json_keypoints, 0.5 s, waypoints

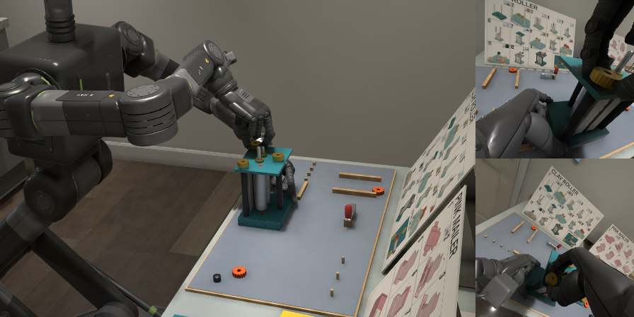R 453 49 169, 1 0 -100, 100 -7 1, 19, tips 13 29 124, 24 64 126, 5 61 124, -10 43 56, -22 41 51. L 487 56 28, 1 -77 -64, -100 -1 -1, 67, tips 16 8 124, 15 -103 125, 6 -45 63, -10 -43 56, -22 -42 51. Base. Camera 895 -1253 821, -31 84 -45, 94 32 -6
{"right": {"points": [452.1, 49.4, 288.8, 433.8, 50.7, 168.6, 472.4, 47.9, 169.0], "thumb": [13.3, 29.2, 124.0], "index": [24.1, 64.2, 126.0], "middle": [5.4, 61.5, 124.2], "ring": [-10.3, 43.1, 55.7], "little": [-21.8, 41.5, 50.8]}, "left": {"points": [485.2, 148.4, 104.6, 443.2, 55.6, 27.6, 530.4, 56.4, 28.5], "thumb": [15.9, 8.2, 124.0], "index": [15.4, -102.9, 124.7], "middle": [6.2, -45.2, 62.9], "ring": [-10.1, -43.1, 55.8], "little": [-21.8, -41.6, 51.0]}, "base": [0.0, 0.0, 0.000]}

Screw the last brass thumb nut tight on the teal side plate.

{"right": {"points": [453.8, 49.7, 289.0, 434.8, 34.3, 168.9, 473.2, 64.9, 169.0], "thumb": [14.3, 24.9, 123.9], "index": [23.2, 69.9, 125.5], "middle": [6.3, 69.3, 124.5], "ring": [-10.3, 40.5, 60.3], "little": [-21.8, 40.4, 53.8]}, "left": {"points": [485.4, 147.6, 102.2, 450.9, 54.6, 25.6, 523.3, 55.8, 25.6], "thumb": [18.0, -19.6, 127.0], "index": [14.3, -83.1, 128.6], "middle": [6.3, -44.5, 62.4], "ring": [-10.2, -43.4, 55.6], "little": [-21.1, -40.7, 51.7]}, "base": [0.1, -0.1, 0.000]}
